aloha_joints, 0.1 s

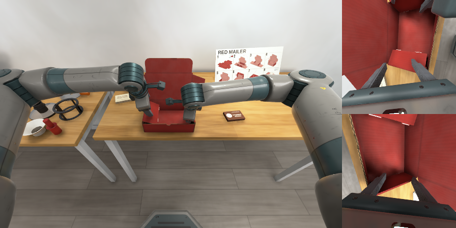R joints 87 27 -95 122 51 -95 16, 611 -98 63, 55 -11 -83, 81 -17 56, 92. L joints 88 34 -87 123 61 -90 9, 608 110 111, 49 -4 -87, -86 -20 -47, 89. Torso joints 618. Base. Head 0 46. Camera 131 0 544, 69 0 -72, 0 -100 0
[1.535, 0.601, -1.514, 2.148, 1.060, -1.564, 0.162, 0.70, 1.514, 0.475, -1.667, 2.124, 0.894, -1.661, 0.281, 0.72, 0.618, 0.000, 0.000, 0.000, 0.000, 0.805]

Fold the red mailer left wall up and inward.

[1.515, 0.555, -1.556, 2.120, 1.008, -1.588, 0.169, 0.70, 1.500, 0.487, -1.662, 2.086, 0.944, -1.614, 0.229, 0.70, 0.617, 0.000, 0.000, 0.000, -0.001, 0.804]
